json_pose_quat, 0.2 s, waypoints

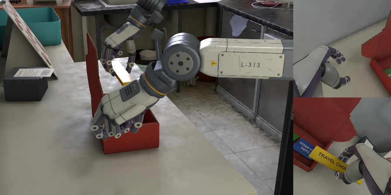R 492 -119 893, -1 0 -100, 100 3 -1, 31, tips 15 24 124, 24 70 126, 6 70 125, -10 42 56, -22 41 51. L 579 277 905, -2 -37 -93, -100 3 1, 46, tips 14 -17 124, 24 -77 125, 6 -78 125, -10 -40 66, -22 -39 59. Base. Camera 733 1047 1311, -24 -89 -39, -96 27 0
{"right": {"position": [0.492, -0.119, 0.893], "rotation": [0.003, -0.695, -0.719, 0.001], "gripper": 0.031, "thumb": [0.015, 0.024, 0.124], "index": [0.024, 0.070, 0.126], "middle": [0.006, 0.070, 0.125], "ring": [-0.010, 0.042, 0.056], "little": [-0.022, 0.041, 0.051]}, "left": {"position": [0.579, 0.277, 0.905], "rotation": [0.137, 0.686, -0.703, 0.129], "gripper": 0.046, "thumb": [0.014, -0.017, 0.124], "index": [0.024, -0.077, 0.125], "middle": [0.006, -0.078, 0.125], "ring": [-0.010, -0.040, 0.066], "little": [-0.022, -0.039, 0.059]}, "base": [0.000, 0.000, 0.000]}

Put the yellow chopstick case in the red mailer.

{"right": {"position": [0.501, -0.059, 0.890], "rotation": [0.002, -0.689, -0.725, 0.000], "gripper": 0.017, "thumb": [0.017, 0.041, 0.120], "index": [0.023, 0.060, 0.123], "middle": [0.006, 0.063, 0.122], "ring": [-0.010, 0.043, 0.056], "little": [-0.021, 0.040, 0.052]}, "left": {"position": [0.580, 0.277, 0.905], "gripper": 0.045, "thumb": [0.015, -0.017, 0.124], "middle": [0.006, -0.077, 0.125], "ring": [-0.010, -0.041, 0.065], "little": [-0.021, -0.039, 0.059]}, "base": [0.000, 0.000, -0.001]}
